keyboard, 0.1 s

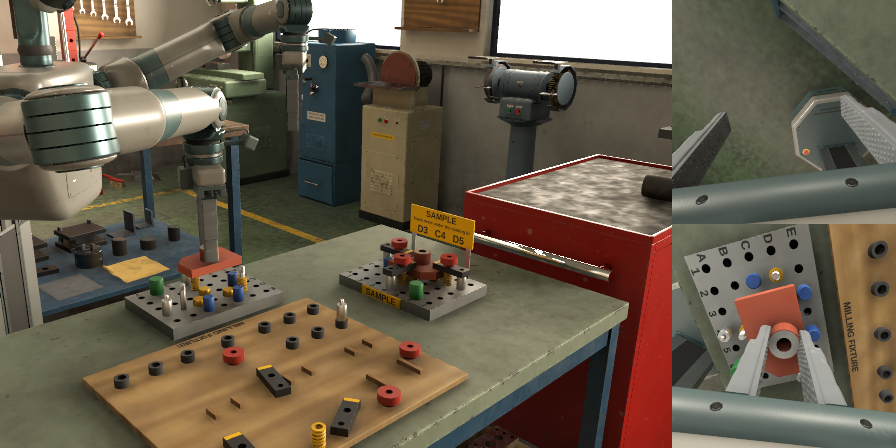R -226 425 1153, 0 100 0, 35 0 -94, 31. L -97 267 1651, 0 100 0, -2 0 -100, 128. Base. Camera 540, 0 31 95, 100 -1 0

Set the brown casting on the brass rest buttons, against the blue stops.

R> f1 x10
